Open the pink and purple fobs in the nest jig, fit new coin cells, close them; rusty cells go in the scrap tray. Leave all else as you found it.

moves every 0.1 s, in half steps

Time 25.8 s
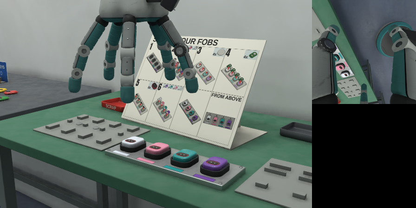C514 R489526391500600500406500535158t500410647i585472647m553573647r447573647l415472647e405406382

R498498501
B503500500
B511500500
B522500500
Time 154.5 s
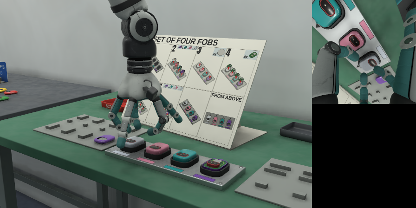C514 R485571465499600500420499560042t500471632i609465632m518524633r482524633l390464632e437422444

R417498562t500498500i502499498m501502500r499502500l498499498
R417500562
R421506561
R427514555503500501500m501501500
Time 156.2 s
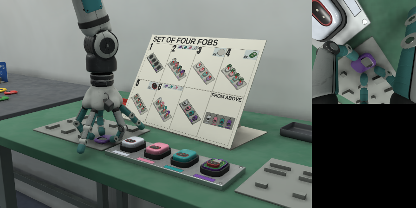C514 R461583484498600501420498560048t500468633i612463629m519526633r481526633l387463629e431426461

hold
Rt500503500m498497500r502497500
Rt500507500m496494500r504494500
Rt500509500m494492500r506492500
Rt500508500m497496500r503496500
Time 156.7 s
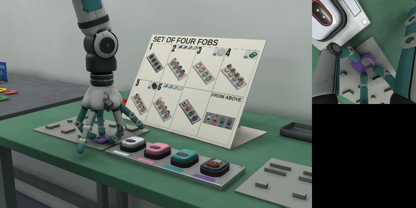C514 R461583484499600501420498560039t500473634i612463629m517523634r484522634l387463629e431426461

Rt500503499m499498498r501498498
Rt500504497i496501504m498497497r502497497l504501504
Ri494502505l505502505
R497498499i494502505m498497497r502497497l506502505
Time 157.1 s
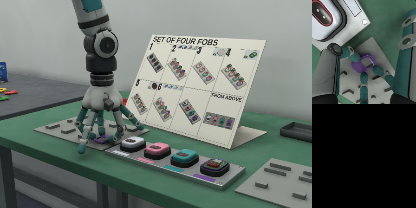C514 R461583484499600501420498560040t500473633i608465633m517523634r484523634l391464633e431426461

R497494499i495502504l505502504
R499488498i494502504l504501503
R499482498i494502504m498497498r502497498l505502504
R499478498
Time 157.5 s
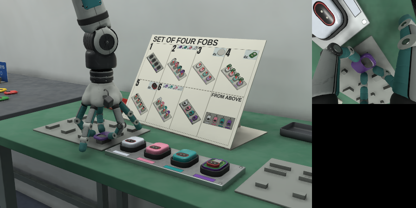C514 R461580484499600501420498560040t500473634i601467638m517523633r484523633l397466637e430424460

R499482498
R499490498
hold
hold
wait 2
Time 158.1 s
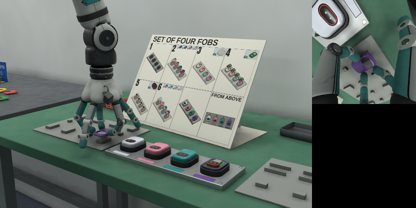C514 R461579484498600501420498560040t500473634i601467638m517523633r484523633l399467639e429423460

R501486497
R506474492
R524468478
R546472460
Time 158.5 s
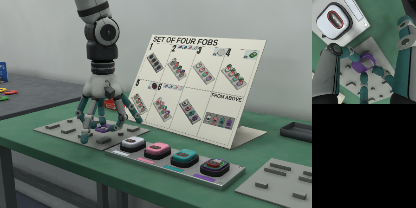C514 R463574482499600501420498560040t500473634i601467638m517523633r484523633l399467639e428420457

R567480447
R577490438
R582496434
R584496434
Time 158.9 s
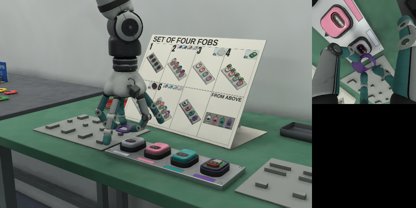C514 R480572470498600501420498560040t500473634i601467638m517523633r484523633l399467639e434421448

R582498434499500498500
R582498434
R582498434
R582498434
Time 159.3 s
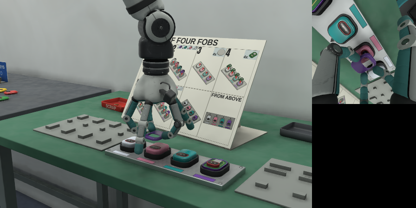C514 R496572457498600501420498560040t500473634i601467638m517523633r484523633l399467639e442426439

R582498434
R582498434
R579498437
R574500441499500496500
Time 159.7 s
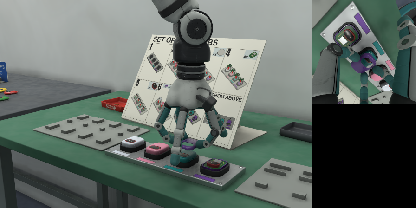C514 R514572443498600501420498560040t500473634i601467638m517523633r484523633l399467639e449434431

R561506449
R545514463
R523518480
R506518492t500505497i499500501m498498499r501497499l501500500
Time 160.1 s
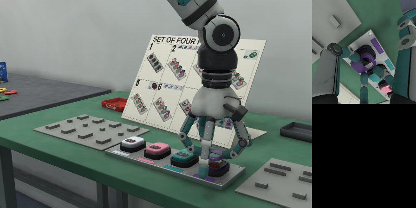C514 R527575433499600501420499560040t500473634i601467638m517523633r484523633l399467639e453442427

R499510498
hold
hold
hold
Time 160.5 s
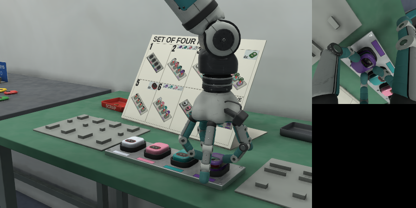C514 R527576433500600501420499560040t500473633i600467639m516524633r483523634l400467639e454443427

R498502501500498500500
R497508499
R497510499
R499506498
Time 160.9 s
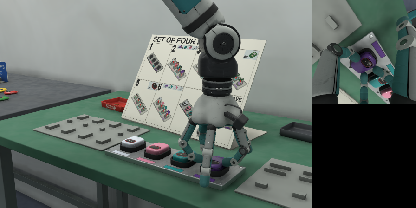C514 R527578433500600501420499559040t500473633i600467639m516524633r483523634l400467639e455444427

R498502501
R498502501
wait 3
Rt500502498m499498499r501498499
Rt500499500m500499500r500499500
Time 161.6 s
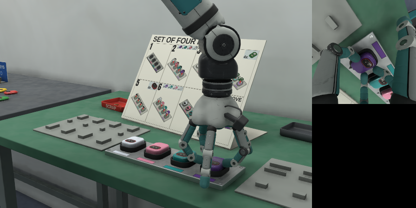C514 R527579433500600501420499560040t500473633i600467639m516524633r483524634l400467639e455444427

Rm500501500r500501500
Rm501501500r499501500
Rt500499500m501502500r499502500
R497498499t500498500r498502500
Rt500494501i501500499m503504502r497504501l499500499
Ri507498495m502502501r498502501l494498496
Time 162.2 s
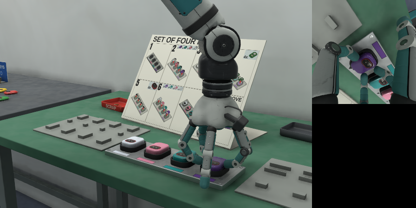C514 R527579433500600501420499559048t500469633i600467639m518527634r481527634l399467638e455444427

Rt500497501i510497493l492497494
Ri509497493l492497494
R497496499i506498495l493498494
R497492499i503499497
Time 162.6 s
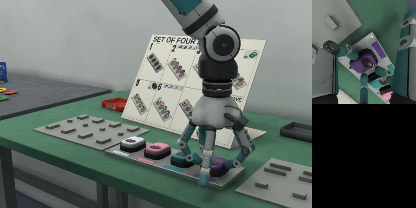C514 R527579433500600501420499559050t500467634i610464632m519527634r480527634l390464631e455444427

R498486501l497499497
R498482501i503499497
R498484501i503499497
hold
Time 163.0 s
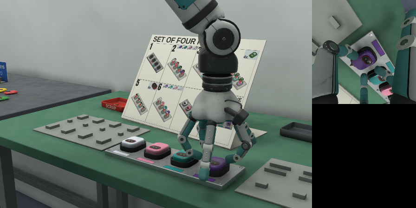C514 R527576433500600501420499559050t500467634i610464631m519527634r480527634l388463629e454442427

Ri503499497
R497498499
hold
R497492499t500496504m503503504r498503504
R497482499t500493508m505505508r496506508
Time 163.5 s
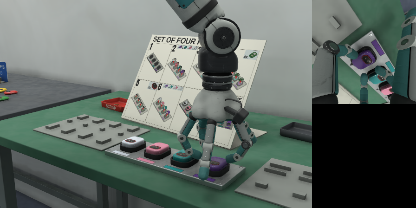C514 R527575433500600501420499559055t500465637i611464631m521529637r479529637l388463629e454442427

R497464499t500490511m506508511r494508511
R497444497t500490508m506508508r494508508
R494426487t500490504m506508504r494508504
R488416470t500490501m506508501r494508501
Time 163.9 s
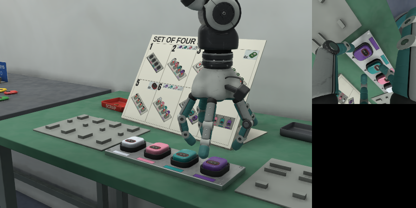C514 R526562431500600501420500560080t500452646i611464631m528539646r472539646l388463629e450435426

R482420451t500489500m506509500r493509500
R476432432t500489500m507510500r493509500
R475448426498500501500t500489500m507510500r493509500
R476458432t500489500m507510500r493509500
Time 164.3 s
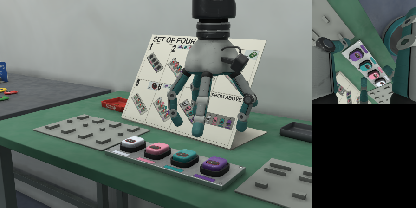C514 R522550419500600500420500559105t500439646i611464631m536549647r464549647l388463629e442424419

R480468450t500489500m507509500r493510500
R485478467t500489500m507509500r493510500
R492488482t500489500m507509500r493509500
Rt500489500m507509500r494509500
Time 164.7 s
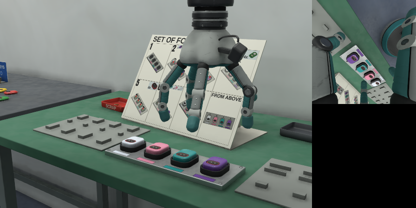C514 R520545411500600500420500559137t500423647i611464630m545562647r455562647l388463629e439420416

R497498499t500489500m506509500r494509500
Rt500492501m506509500r494509500
Rt500492500m504506500r495506500
hold
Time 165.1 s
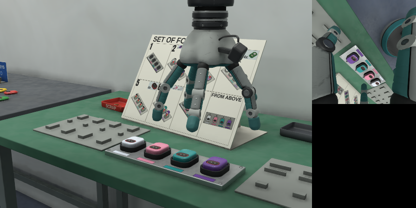C514 R520545411500600500420500559158t500411647i612464630m553572647r447572647l388463629e439420416

hold
hold
hold
hold
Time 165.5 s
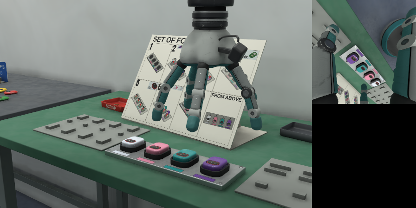C514 R520545411500600500420500559158t500409647i612464630m553572647r447573647l388463629e439420416

hold
hold
hold
hold
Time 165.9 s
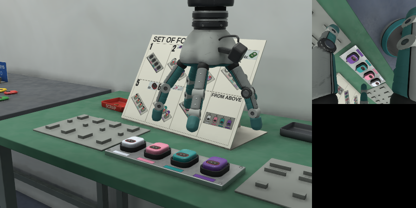C514 R520545411500600500420500559158t500409647i612464630m553572647r447573647l388463629e439420416

done
